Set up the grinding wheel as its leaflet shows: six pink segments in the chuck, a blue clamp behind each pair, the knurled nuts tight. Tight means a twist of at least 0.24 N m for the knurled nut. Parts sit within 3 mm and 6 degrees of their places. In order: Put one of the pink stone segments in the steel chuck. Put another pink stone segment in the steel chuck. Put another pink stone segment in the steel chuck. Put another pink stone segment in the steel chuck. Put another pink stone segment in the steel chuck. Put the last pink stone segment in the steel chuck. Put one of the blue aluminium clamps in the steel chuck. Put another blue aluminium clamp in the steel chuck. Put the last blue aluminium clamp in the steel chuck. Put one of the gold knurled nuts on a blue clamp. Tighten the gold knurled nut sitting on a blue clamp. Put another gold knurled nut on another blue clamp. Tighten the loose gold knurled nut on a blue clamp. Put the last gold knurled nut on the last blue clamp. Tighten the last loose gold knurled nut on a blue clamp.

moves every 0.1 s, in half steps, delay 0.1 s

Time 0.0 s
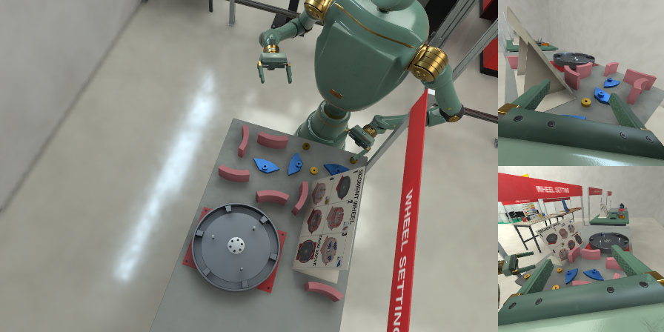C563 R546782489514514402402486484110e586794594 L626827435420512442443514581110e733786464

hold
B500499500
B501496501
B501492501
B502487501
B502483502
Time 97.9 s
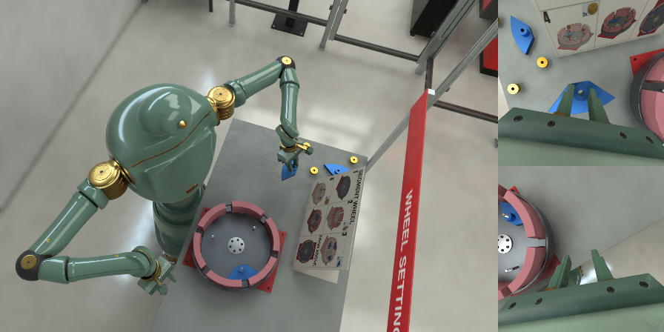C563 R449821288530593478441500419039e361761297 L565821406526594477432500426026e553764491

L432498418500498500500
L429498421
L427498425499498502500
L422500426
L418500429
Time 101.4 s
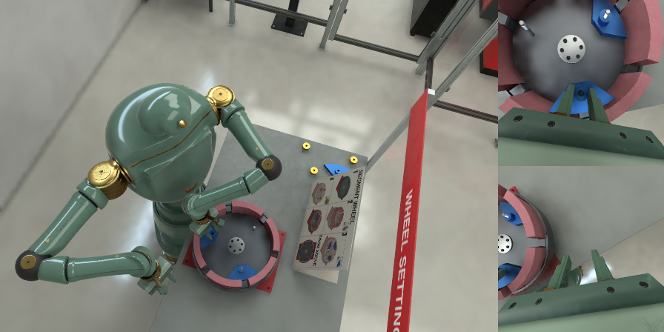C563 R449821288531593478441500419039e361761297 L486837340528593478437500422026e533766382

L500504500
L500500500
hold
hold
L499514502e496496495
L499528502e492498494
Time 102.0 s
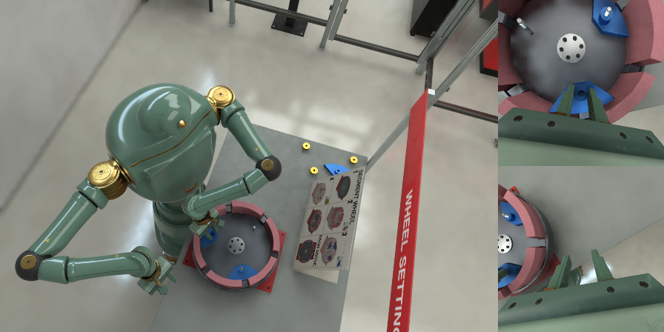C563 R449821288531593478441500419039e361761297 L486838340528593478437500422026e533767382

L500532500e493508496
L500530500
L499524502
L499516502
L499508502
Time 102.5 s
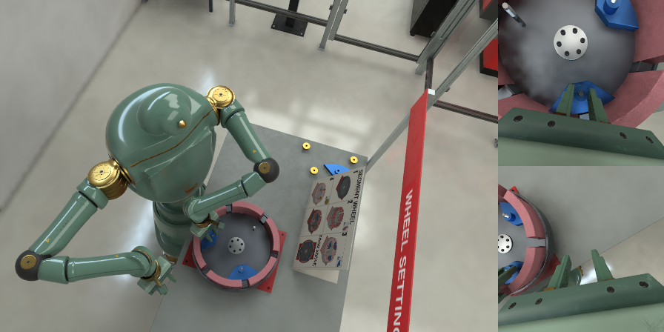C563 R449821288531593478441500419039e361761297 L486846340528593478437500422026e532770381

hold
hold
hold
hold
L500498500500500500513
hold
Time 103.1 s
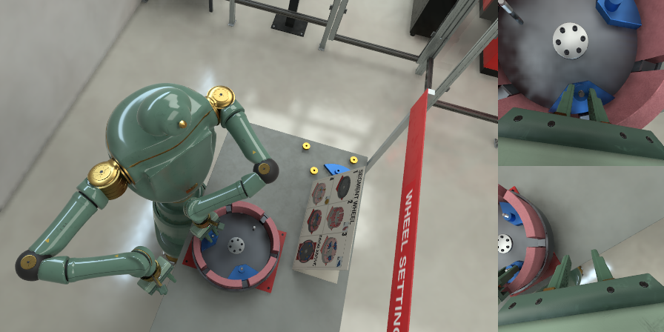C563 R449821288531593478441500419039e361761297 L485848340528593478437500422028e531771381

hold
L499500502
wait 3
L500474500
L504446502
L510424510
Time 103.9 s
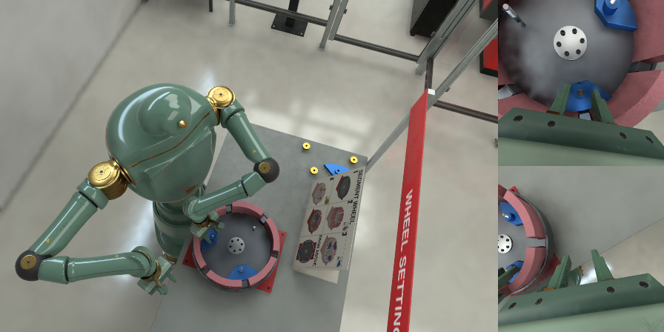C563 R449821288531593478441500419039e361761297 L485844340528593478437500422039e532769381

L520412518
L539422532
L561442546502498501500
L574466558
L580492563501498498500
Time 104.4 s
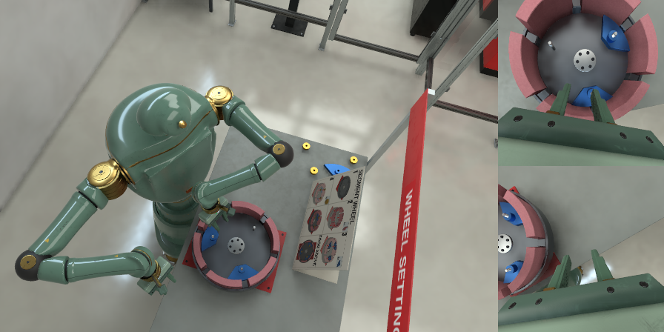C563 R449821288531593478441500419039e361761297 L496824348527594478437499422039e542755389

L583506565
L584512563
L583514565500498500500
L581514564500498500521
L581514564501498498500
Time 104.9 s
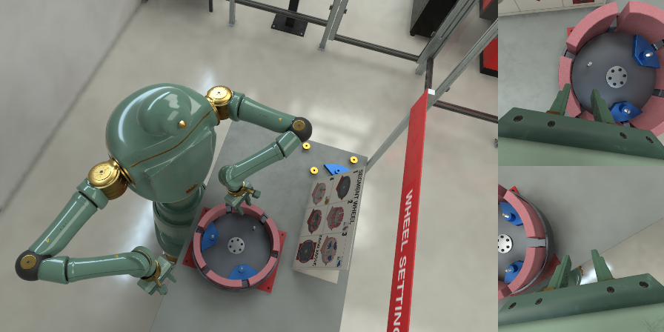C563 R449821288531593478441500419039e361761297 L519827366527593478438499421039e560754414

L581514564
L581514564
L580512563500498500500e508504620
L581512564e497504621
L581514564501498498500
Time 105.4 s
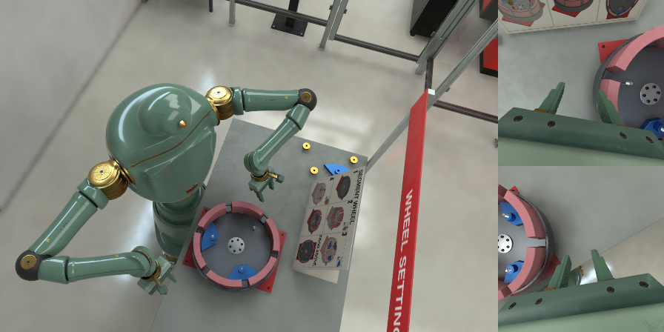C563 R449821288531593478441500419039e361761297 L542831383528594478439499421060e567755447

L581514564501498498500
L580512563
L581512564500498500500
L581514561
L582514562501498498500
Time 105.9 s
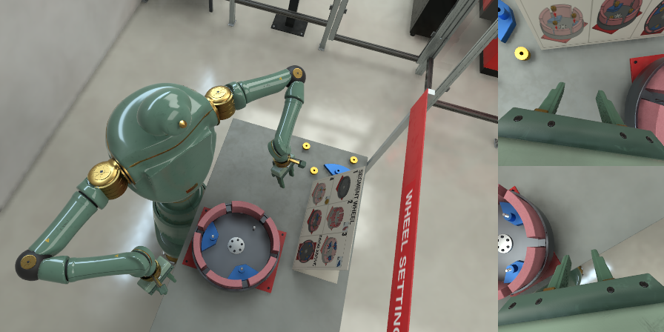C563 R449821288531593478441500419039e361761297 L564834401528594478440499420060e560761479

L582512562
L583512560501498498500
L584512559
L584514554
L589514550500498500500
